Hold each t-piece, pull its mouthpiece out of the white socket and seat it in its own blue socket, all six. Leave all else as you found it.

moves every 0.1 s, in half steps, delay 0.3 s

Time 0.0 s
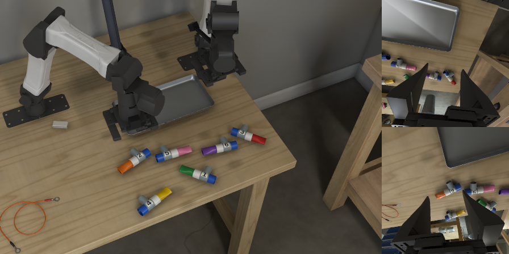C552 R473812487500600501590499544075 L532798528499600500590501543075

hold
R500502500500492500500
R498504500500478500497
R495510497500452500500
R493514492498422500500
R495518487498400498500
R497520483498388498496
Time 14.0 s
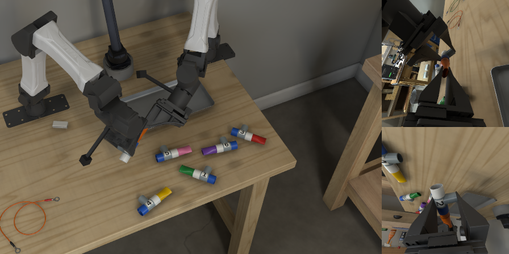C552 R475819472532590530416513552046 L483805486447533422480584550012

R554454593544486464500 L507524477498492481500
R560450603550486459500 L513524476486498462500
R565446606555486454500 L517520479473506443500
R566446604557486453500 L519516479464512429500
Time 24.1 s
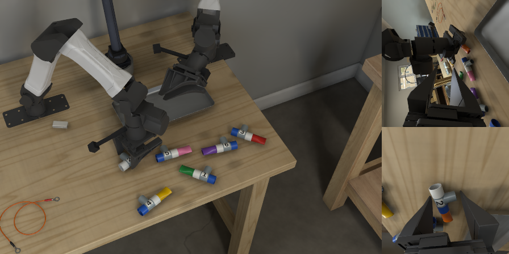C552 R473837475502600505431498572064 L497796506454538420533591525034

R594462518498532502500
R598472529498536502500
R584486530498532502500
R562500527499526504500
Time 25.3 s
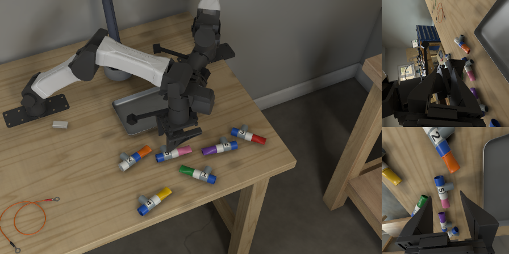C552 R500825482501600502457498590064 L497796506454538420533591525034

R498508498
R497518495500502502500
R499536496501502504500
R501548496
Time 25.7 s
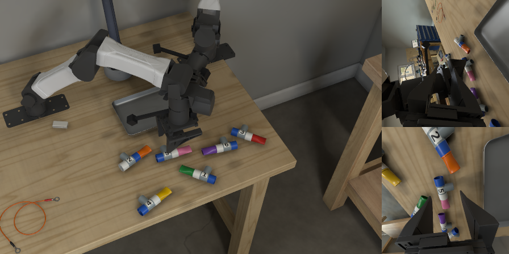C552 R500826482501600502457498590064 L497796506454538420533591525034

R501552496
R500546498500500502500
R500534500
R500522498
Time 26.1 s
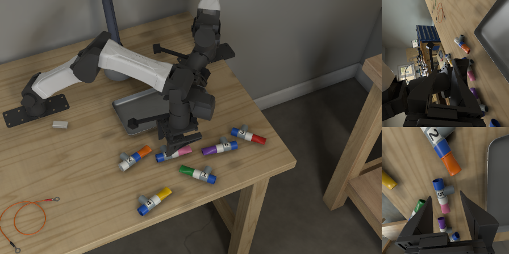C552 R500831482499600503458497591064 L497796506454538420533591525034

hold
hold
hold
R500504500500500500460
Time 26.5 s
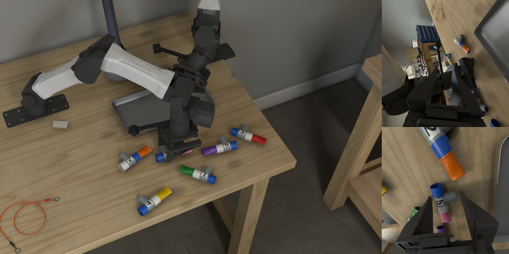C552 R500838482498600503458496591064 L497796506454539420533591525034

R500504500500500500460
R498502498500500502460
R498502498500500502490
R500502500500500500490
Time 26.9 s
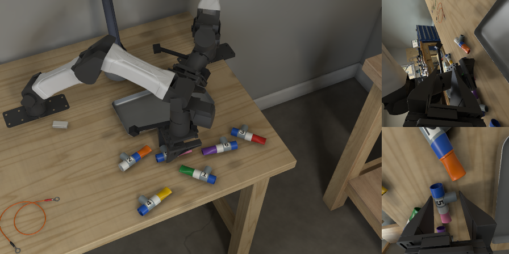C552 R501838482498600503458496591045 L497796506454539420533591525034

R500500500500500500490
R498494498
R497478495502498500500
R491462492505492497500
R479444483513478488500 L498502500
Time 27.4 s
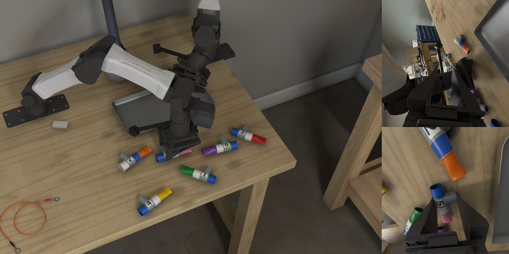C552 R501838482498600503458496591045 L497796506454539420533591525034

R465432474519464477500 L495504493
R448426477524446462500 L488508479
R435430486527434451500 L483512464
R435442498520434445500 L477514456
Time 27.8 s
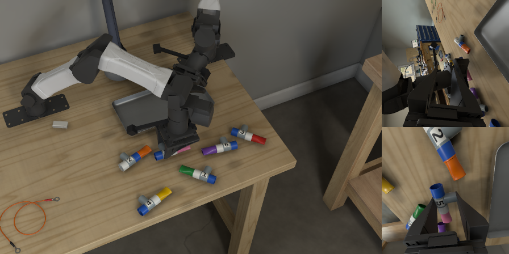C552 R499832480500600507453494588045 L497796506454539420533591525034

R440456504513444448500 L475514456
R459472508506464462500 L481510465
R476484505503480478500 L488506479
R491494504500490490500 L494502489
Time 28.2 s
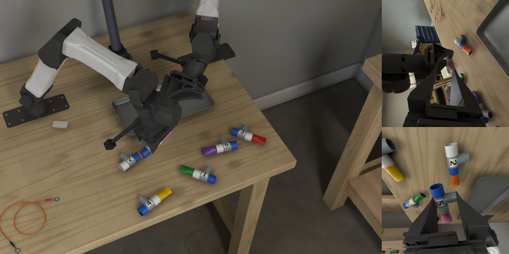C552 R487819477524593527420503560045 L494799499453539421534591525034

hold
hold
R502496500
hold
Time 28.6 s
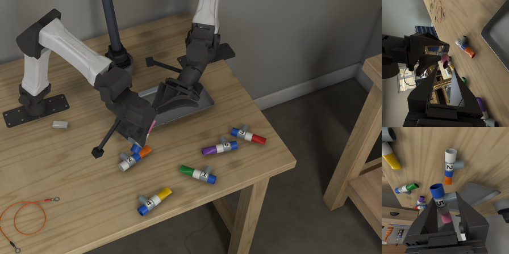C552 R482816477532589532414513550045 L492801496453539421534591525034

L499496496498500502500
L496502491496500501500
L491508484494500499500
L487514475492500498500
L482516470492500498500
L483512472
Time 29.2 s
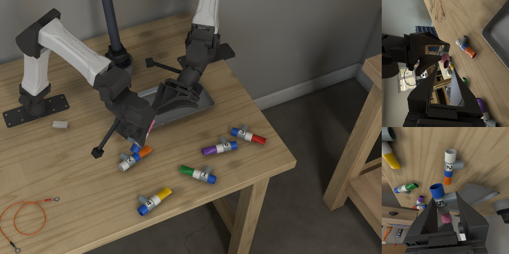C552 R482816477532589532414513549045 L491801495452538421534591523034

L488506479
hold
hold
hold
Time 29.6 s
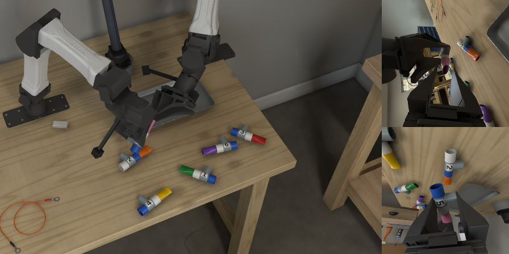C552 R482816477532589532414513549045 L488804491453536420535592521034

L501498496498498500466
hold
hold
L498498498498500500500
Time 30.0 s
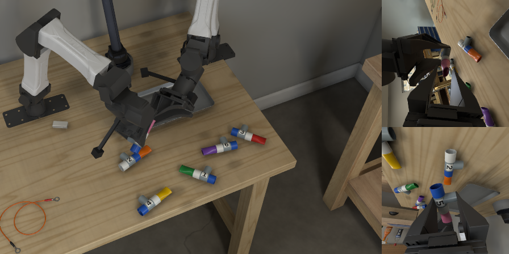C552 R482816477532589532414513549045 L488804490453536419535592520029

R500498500
R494502491496502501500 L498498500500502502500
R486506479489502506500 L497498503
R477508464483504511500 L495496505503502507500
R470512451478506516500 L494496509506502511500
R463512441476508517500 L493494513510500521500
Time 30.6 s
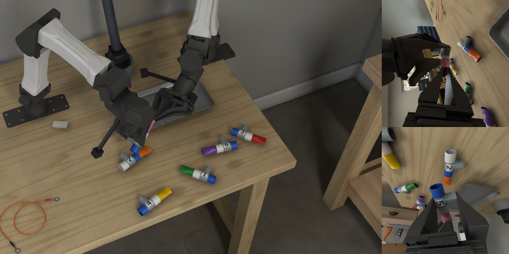C552 R481816477532589531414513550045 L488804490453536420535592520012

R459514434471508520500 L491494514514498530500
R459514432 L490492516519498537500
R460514436 L490492518520498539500
R476506458479504514500 L492492519521496537500
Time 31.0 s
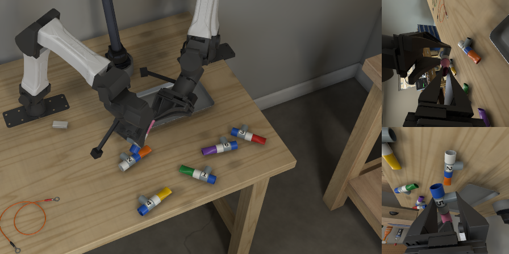C552 R481817475532589531415513550045 L488804490453535419528593524012

R491500476481502510500 L497490514519492535500
R495502485489502506500 L500490510516490530500
R497502493498502502500 L502490509513490525500
L501492506508494518500
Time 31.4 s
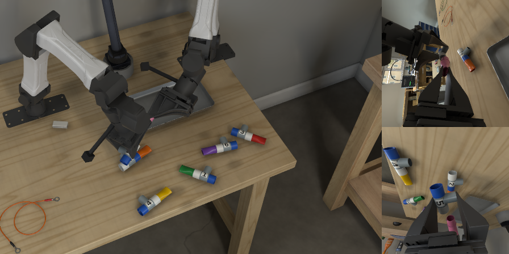C552 R475818467524596517415512551045 L487803493448534422503592538012

L502494502
hold
hold
R496500501506514501500
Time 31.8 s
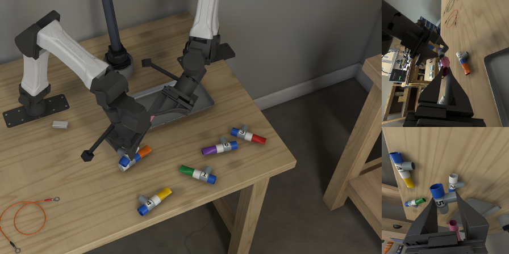C552 R475818466523596516415512552045 L487802494448533421490589544012

R489500504513534505500
R481500510525564509500
R477500520534590515500
R478500528541608519500
R481500533546616522500
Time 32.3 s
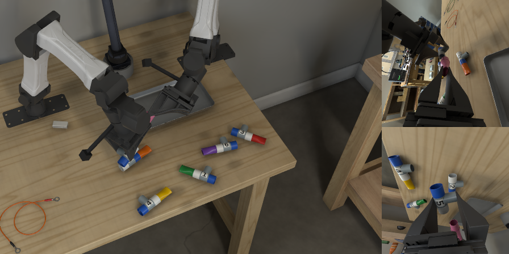C552 R474818467523596517420509559045 L488802494448533421490589544012

R489498534548618525500
R496496536551620527500
R507496532551620529500
R515498528553618532500
